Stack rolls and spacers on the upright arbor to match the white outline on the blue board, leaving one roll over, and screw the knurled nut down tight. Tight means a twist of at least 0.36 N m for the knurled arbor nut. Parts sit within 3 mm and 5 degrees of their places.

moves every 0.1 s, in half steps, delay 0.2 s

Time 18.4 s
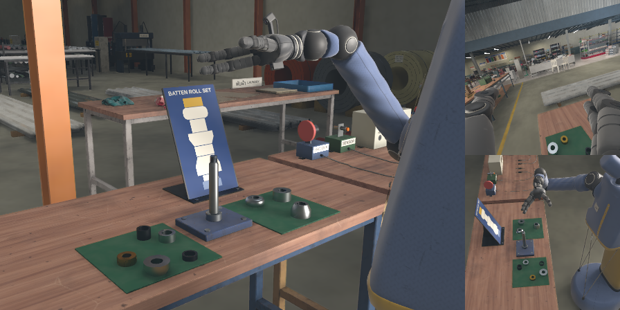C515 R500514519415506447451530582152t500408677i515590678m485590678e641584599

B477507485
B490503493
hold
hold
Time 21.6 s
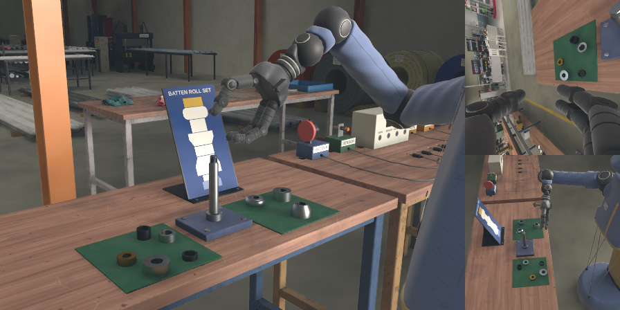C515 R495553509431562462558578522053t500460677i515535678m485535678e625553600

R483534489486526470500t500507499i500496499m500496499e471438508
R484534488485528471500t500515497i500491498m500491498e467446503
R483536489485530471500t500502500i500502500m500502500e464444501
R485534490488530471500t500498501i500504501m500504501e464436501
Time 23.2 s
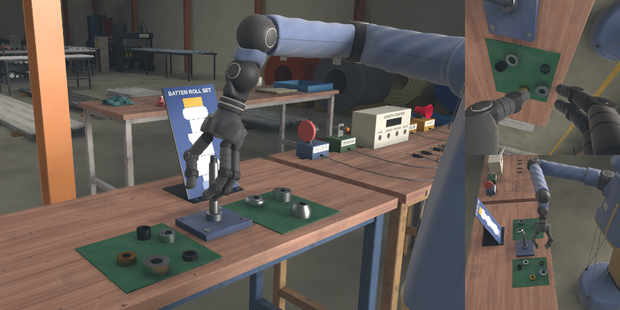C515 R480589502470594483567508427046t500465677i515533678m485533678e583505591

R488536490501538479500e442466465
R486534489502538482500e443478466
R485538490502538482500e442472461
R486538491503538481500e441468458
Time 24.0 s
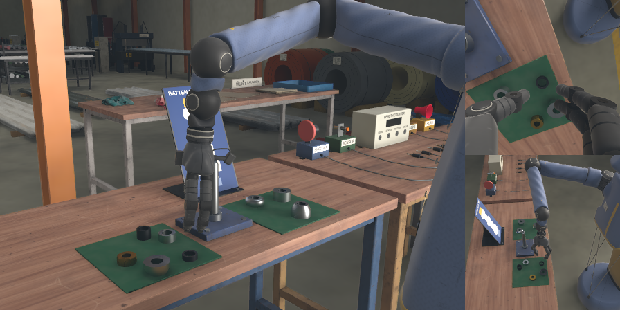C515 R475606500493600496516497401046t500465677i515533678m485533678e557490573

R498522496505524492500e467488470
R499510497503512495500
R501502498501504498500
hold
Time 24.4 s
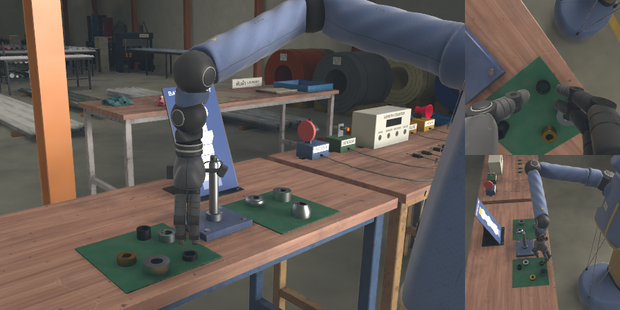C515 R474612499500600500497500400046t500465677i515533678m485533678e549487567

hold
R500498496
hold
R500498496
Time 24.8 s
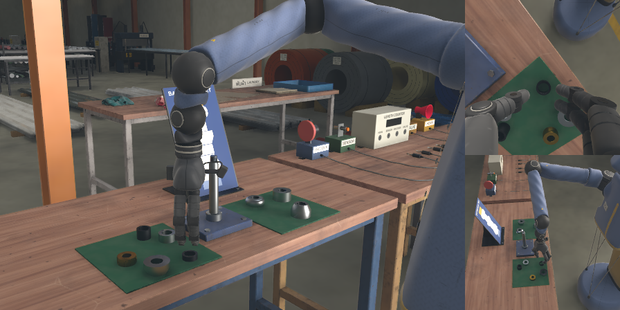C515 R474612499500600500496500400046t500465677i515533678m485533678e549487567

R502496494
hold
hold
hold
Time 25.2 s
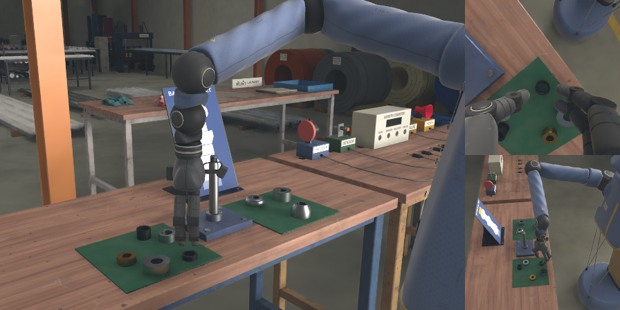C515 R474612499500600500496500400046t500465677i515533678m485533678e549487567

R499506497
R499516497
R501528498
R500534500
R500534500
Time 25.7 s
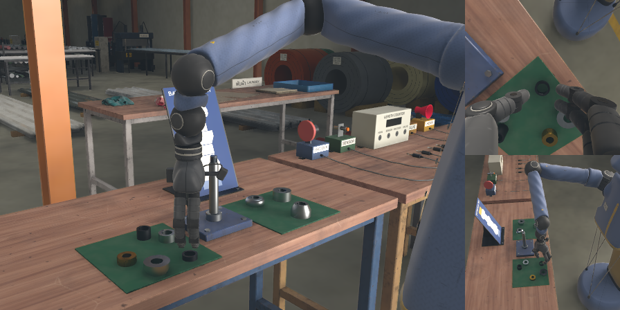C515 R474615499500600500496500400046t500465677i515533678m485533678e548490567

R499530497
R500522496
R499514497
hold
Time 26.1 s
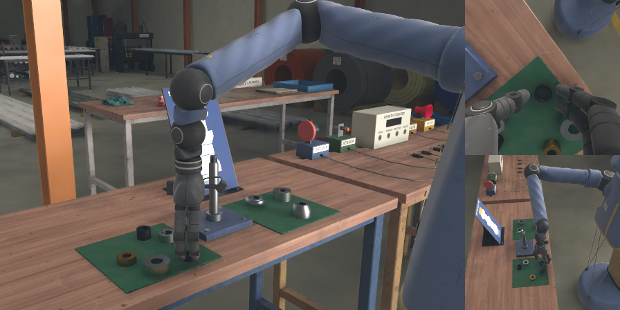C515 R474623499500600500496500400046t500465677i515533678m485533678e547495567

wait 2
R502500497
R502502497
Ri500501500m500501500
hold
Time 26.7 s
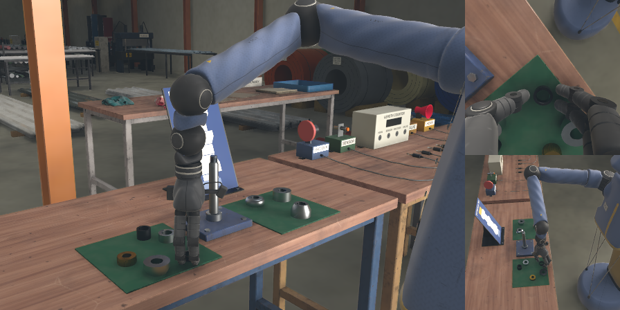C515 R474624499500600500496500400046t500465677i515533678m485533678e547496567

hold
Rt500508500i500492500m500492500
R501502498500504500500t500512500i500489500m500489500
Rt500512500i500488500m500488500
R500502496500504500500t500504499i500498500m500498500
R502502494498506499500t500510497i500495499m500495499
R502502494498506499500t500514495i500493497m500493497
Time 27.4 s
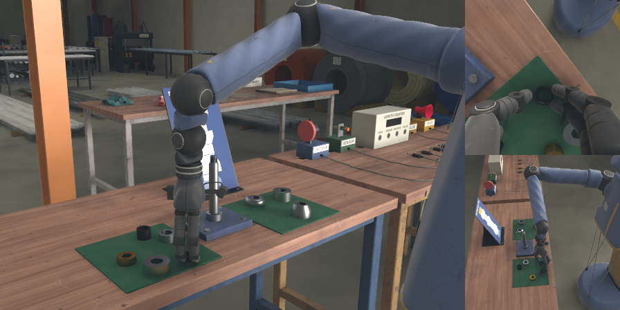C515 R474624500499600500494500400029t500472677i515523678m485523678e547496567

Re500502500
R499500497500504500500i500492498m500492498
Ri500492498
hold
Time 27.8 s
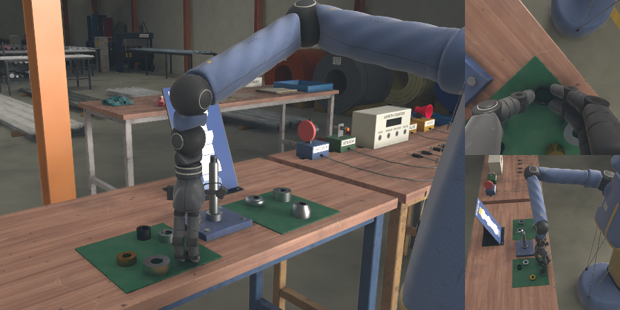C515 R474624499500600500491500400026t500475676i515523677m485523677e546496567

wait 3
R502498497
R502490497
R501480498
R501464503
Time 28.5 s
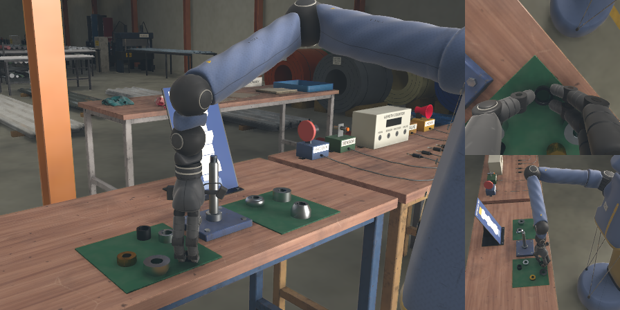C515 R474624499500600500489500401025t500475676i515523678m485523678e547495567

R502448508
R504432519500502500500
R505420529500504500500e535452513
R508412540500508500500e544446516
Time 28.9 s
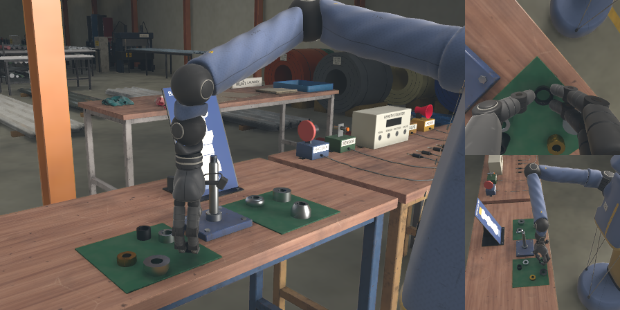C515 R474615501500600500489500401025t500475676i515523678m485523678e551489569

R510408551501510498500e550446518
R511408557501510498500e552454519
R509410560500510500500e553456517
R509416560501508498500e551454513
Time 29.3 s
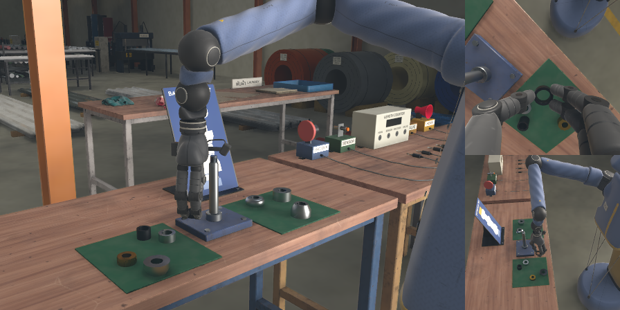C515 R476596511499600500483500401025t500475676i515523678m485523678e562477573

R511418561501508498500e550428496
R510422566501510498500e553402479
R510424570500510500500e553418484
R510442573500508500500e546460503
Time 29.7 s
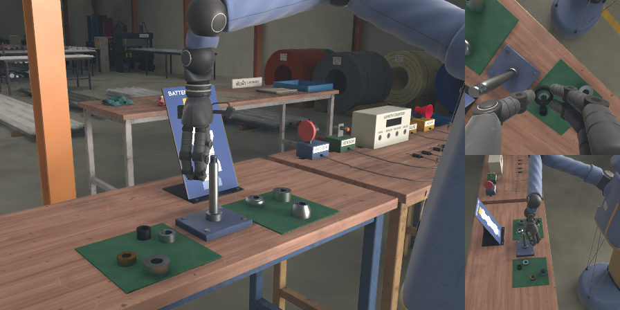C515 R478578526500600500477500403025t500475676i515523678m485523678e574461572

R514466575501508498500e536490514
R512486562e525502513
R508492548e519504512
R507494530e514504509
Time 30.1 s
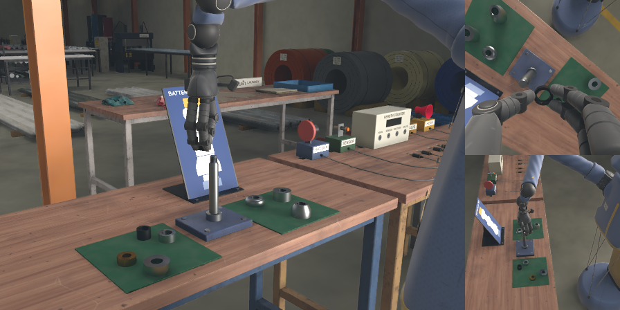C515 R481568542500600499471499404025t500475676i515523678m485523678e583455574

R506496520e508504505
R504496509
hold
hold
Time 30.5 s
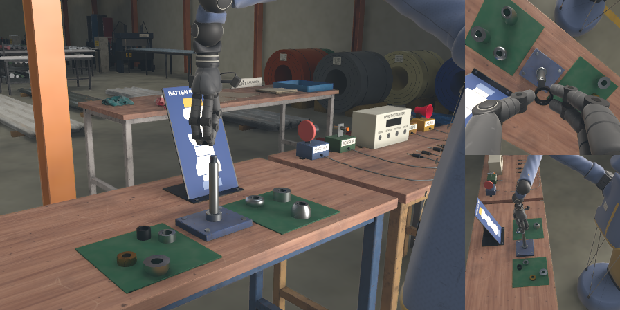C515 R482567549500600500471500404025t500475676i515523678m485523678e586455575

R505506496502500501500
R509514494
R513520494501500503500
R514522492
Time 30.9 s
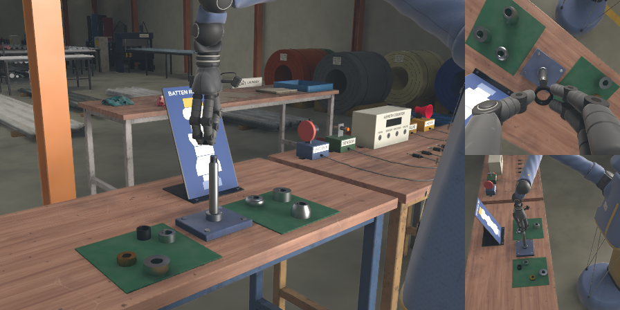C515 R483568549500600500471500404025t500475676i515523678m485523678e586456576

R511522493501500503500
R506524494t500510497m500491497
R505526496
R502528497
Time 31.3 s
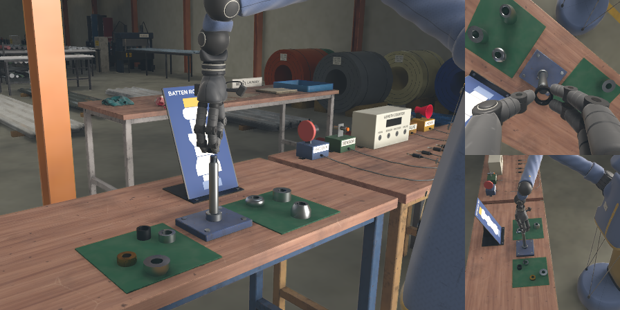C515 R485574549498600501471500404025t500475676i515523678m485523678e588459578

R499528497e494516506
R500532496e494516506
R502534497501500503500
R502536497501500506500
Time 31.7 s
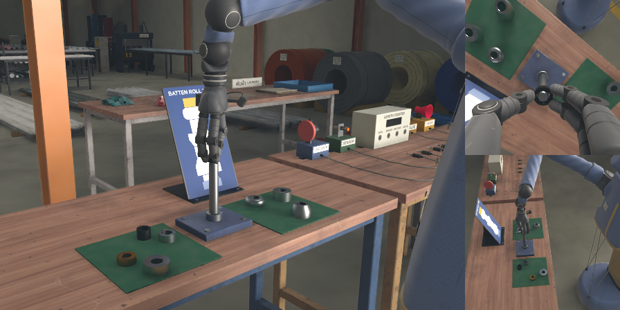C515 R486581549498600501471500404025t500475676i515523678m485523677e587462579

R502534497504500512500
R503530495506500516500
R503528495505500518500
R503528495504500519500
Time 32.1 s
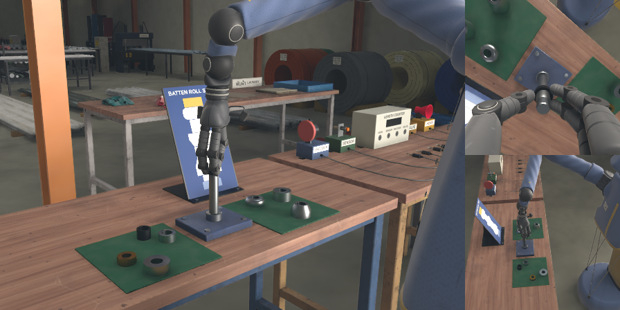C515 R486589549492600503470500404025t500475676i515523678m485522677e590468583

R503530495504500519500e530530524
R503530495505500518500e528524520
R503532495507500519500i500492497m500495498
R503532495505500518500
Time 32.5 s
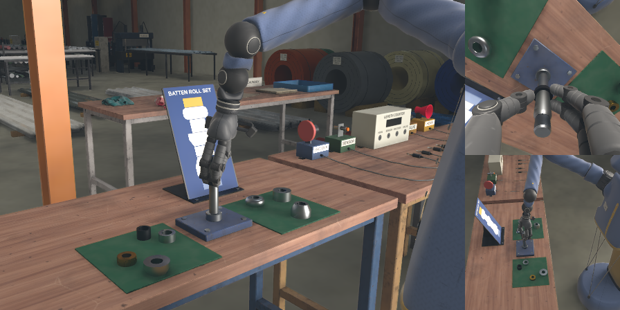C515 R486596549479597507470500405024t500475676i515522678m485520676e595473587

R502534497505500515500m500499500
R502538497502500511500
R500544496501500506500
R500546496e492534509
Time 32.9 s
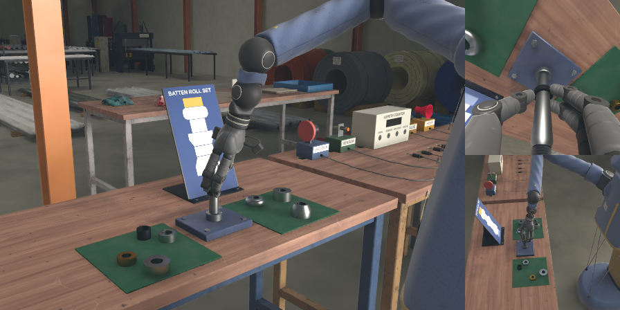C515 R486604548467594511470500405023t500475676i515522677m485518676e599480591

R500540496e491526506
R499526497e497520505
R499520497e498516503
R499516497e498516503
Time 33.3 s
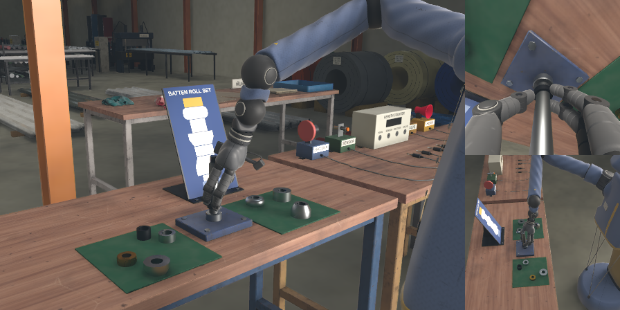C515 R486612549466593511470500405023t500475676i515522677m485518676e597484592

hold
hold
R499498497
hold
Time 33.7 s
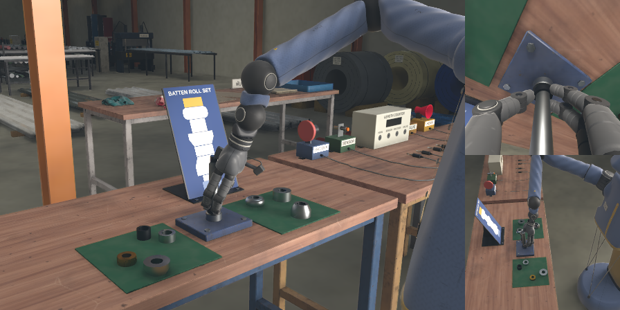C515 R486614549466593510470500405023t500475676i515522676m485518676e597486592

R499498497
hold
hold
hold
R499496497
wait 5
R500502496500504500500t500509497i500493498
R500506496500508500500t500503499i500497499m500499500
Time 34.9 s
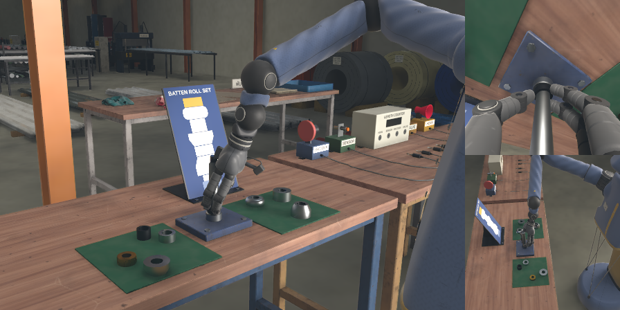C515 R486614549466593511470500405023t500475676i515522677m485518676e597485592

R500506496500508500500t500499500i500501500m500501500
R499504497500508500500t500498500i500503501m500502500
R499492497t500498500i500504501m500504500
R504478498501502498500t500497499i500505500m500505500
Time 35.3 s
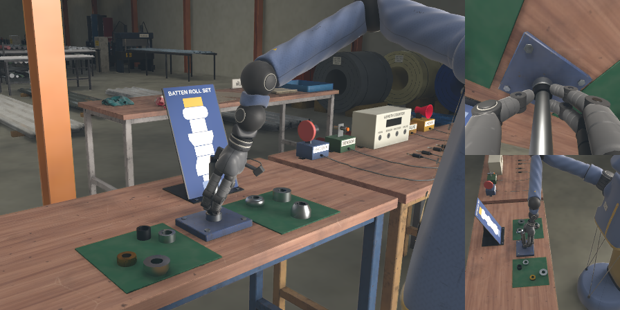C515 R486615548466593512465499406026t500473677i515523676m485518676e596486592

R514460497t500489500i500512501m500515501
R529450495t500481500i500520501m500523502e534474503
R556456493m500521502e555474507
R582470490500502500500t500490500e572486513
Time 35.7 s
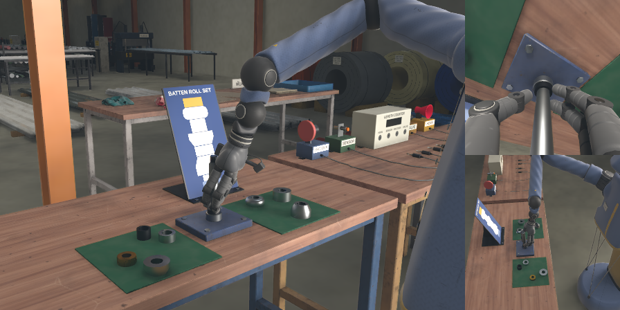C515 R488609548467593513464500407041t500466676i515531677m485528677e600481592

R597490488498506499500m500506500e578504519
R602506489497512498500e574512518
R603516494495516497500e576518518
R603518502493518496500e583520515
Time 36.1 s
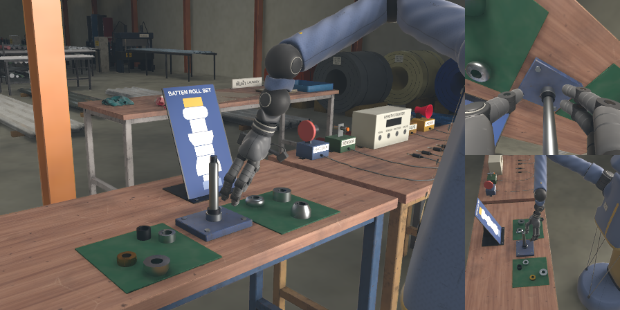C515 R507605546467593513461499408070t500453676i515545678m485545678e616480595

R603518513494518494500
R598516529496518495500
R585512549495518497500
R569508563495518497500
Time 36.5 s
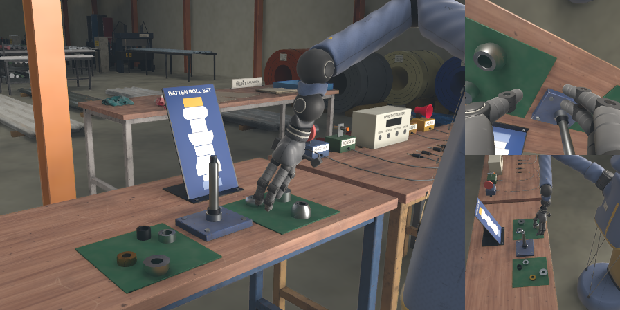C515 R530609549470595514449496414070t500453676i515545678m485546678e636485598

R550504560496514495500e591548503
R537502550498512496500e573548501
R525500535e553530498
R516500520
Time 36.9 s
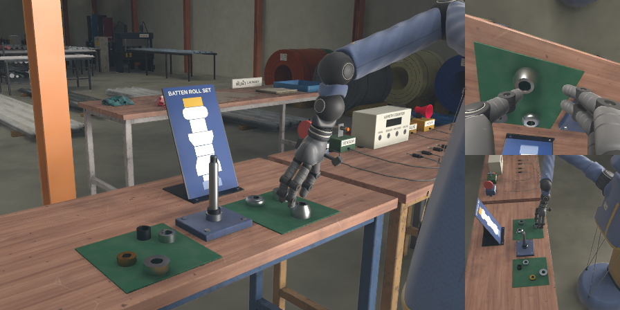C515 R544611562474596513439494421070t500453676i515545678m485546678e657495599

R507498507
hold
hold
hold
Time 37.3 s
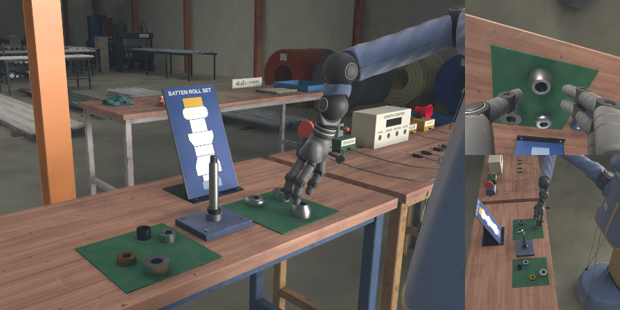C515 R547612566474596513437494422070t500453676i515545678m485546678e661496599

R501498498
hold
R500496500
hold
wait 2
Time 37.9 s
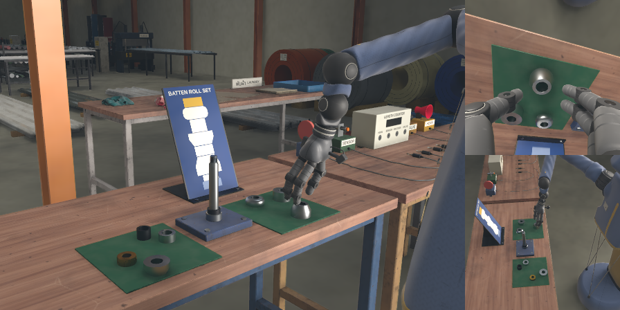C515 R547612567475596514437494422070t500453676i515545678m485546678e662496599

R499506497
R498514499e507528504
R500526500e508540505
R501534498e504538505
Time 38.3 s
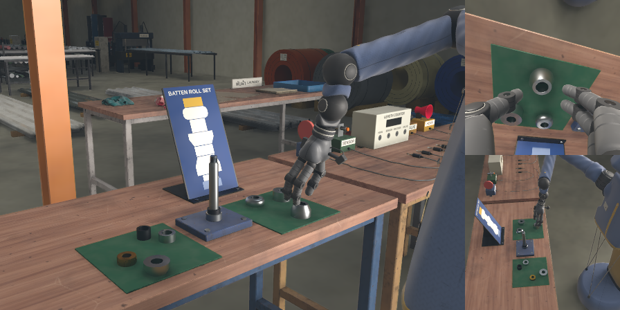C515 R547613567475596514437494422070t500453676i515545678m485546678e661499599

R499534497
R499528497
R499520497
R500512496
